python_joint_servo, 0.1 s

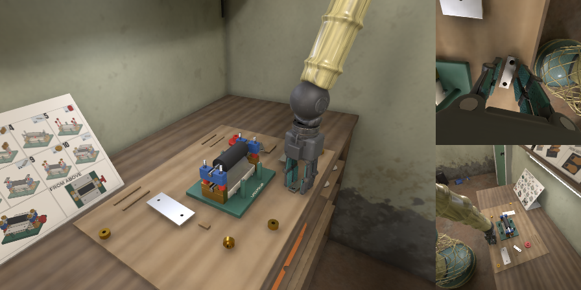R joints 139 22 4 127 -62 -21 -19, 566 -292 28, 0 0 -100, -92 38 0, 35. Torso joints 609. Base. Camera 519 302 464, 38 -79 -48, -91 -40 -5
arm.servo_j([2.432, 0.384, 0.063, 2.224, -1.076, -0.374, -0.339])
arm.gripper.move(0.035)
torso.move(0.609)
base.move(0.000, 0.000, 0.000)

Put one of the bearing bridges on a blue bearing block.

arm.servo_j([2.431, 0.385, 0.065, 2.223, -1.074, -0.376, -0.341])
arm.gripper.move(0.009)
